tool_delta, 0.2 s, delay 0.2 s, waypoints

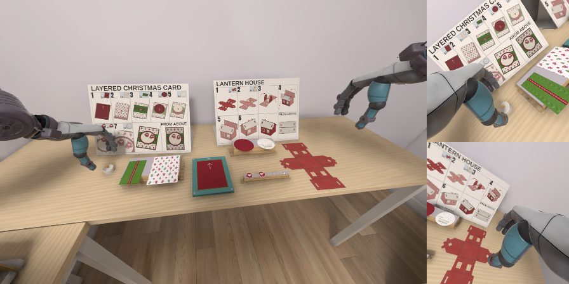R 440 211 413, 0 100 0, 5 0 100, 70, tips 21 13 153, 30 103 154, 6 103 155. L -404 355 379, 0 100 1, -16 1 -99, 75, tips 21 -11 153, 30 -105 155, 6 -106 154. Base. Head 3 38. Camera 437, 0 61 79, 100 0 0

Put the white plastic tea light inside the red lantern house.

R500500500500500500477t500513500i500487500m500488500 L495501535500499499488t500493500i500505500m500507500
